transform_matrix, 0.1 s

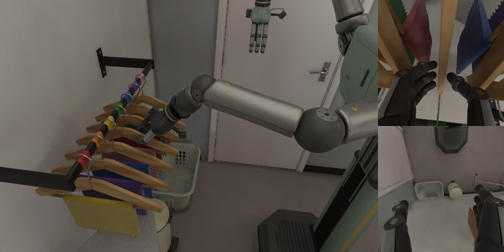R 476 -205 1390, 0 0 -100, 0 100 0, 126, tips 0 -75 145, 23 74 147, 0 74 147, -23 74 147. L 850 266 1205, 70 -5 -71, 3 100 -4, 19, tips 0 20 145, 23 -16 147, 0 -16 147, -23 -16 147. Base. Camera 591 865 1729, 13 -79 -60, -99 -16 0
right matrix: -1.000 0.000 -0.003 0.476 0.000 1.000 -0.001 -0.205 0.003 -0.001 -1.000 1.390; gripper: 0.126; thumb: 0.000 -0.075 0.145; index: 0.023 0.074 0.147; middle: 0.000 0.074 0.147; ring: -0.023 0.074 0.147
left matrix: -0.712 0.033 0.701 0.850 -0.007 0.999 -0.054 0.266 -0.702 -0.043 -0.711 1.205; gripper: 0.019; thumb: 0.000 0.020 0.145; index: 0.023 -0.016 0.147; middle: 0.000 -0.016 0.147; ring: -0.023 -0.016 0.147
base: 0.000 0.000 0.000

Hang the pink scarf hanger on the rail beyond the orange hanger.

right matrix: -1.000 0.000 -0.002 0.475 0.000 1.000 -0.002 -0.205 0.002 -0.002 -1.000 1.390
left matrix: -0.709 0.029 0.704 0.852 -0.012 0.999 -0.053 0.266 -0.705 -0.046 -0.708 1.201; gripper: 0.011; thumb: 0.000 0.016 0.145; index: 0.023 -0.011 0.147; middle: 0.000 -0.011 0.147; ring: -0.023 -0.011 0.147
